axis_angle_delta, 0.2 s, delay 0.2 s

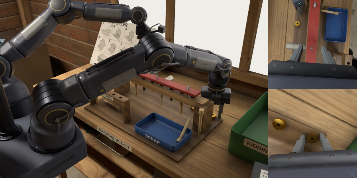R 612 -447 867, 0 0 -100, 49 -87 0, 42. L 522 -224 1044, 0 -42 -91, -100 0 0, 52. Base. Camera -239 -841 1492, 62 62 -48, 69 -72 -4

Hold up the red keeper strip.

right position: 0.0 0.1 0.1; rotation: 0.11 0.61 0.79 0.1
left position: 0.0 0.0 0.0
base: 0.0 0.0 0.0
